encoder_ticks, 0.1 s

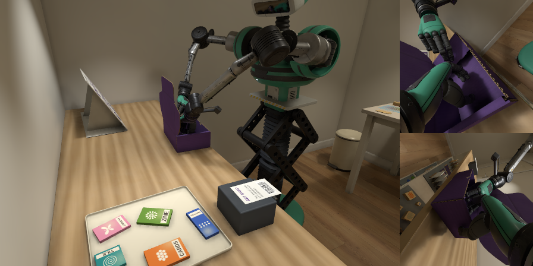R joints -66 124 28 110 59 18 -24, 468 -158 54, 61 20 -77, -6 98 20, 43, tips 15 19 124, 24 80 125, 6 73 125, -10 41 63, -21 40 57. L joints 105 14 -138 82 -13 25 87, 476 -24 19, 13 -3 -99, 16 99 0, 42, tips 15 -18 124, 24 -75 126, 6 -75 125, -10 -40 66, -22 -39 59. Torso joints 295. Base. Camera 858 893 475, -40 -83 -39, -90 43 1
1297,3459,2366,3305,2724,2251,1771,43,15,19,124,24,80,125,6,73,125,-10,41,63,-21,40,57,3240,2204,474,2983,1898,2329,3039,42,15,-18,124,24,-75,126,6,-75,125,-10,-40,66,-22,-39,59,295,0,0,2048

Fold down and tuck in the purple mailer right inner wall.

1286,3456,2386,3333,3022,2198,1449,24,14,24,124,24,74,125,6,71,125,-10,41,62,-21,40,56,3238,2195,466,2979,1895,2326,3041,44,15,-18,124,25,-79,126,6,-75,125,-10,-40,66,-21,-39,59,293,0,0,2048
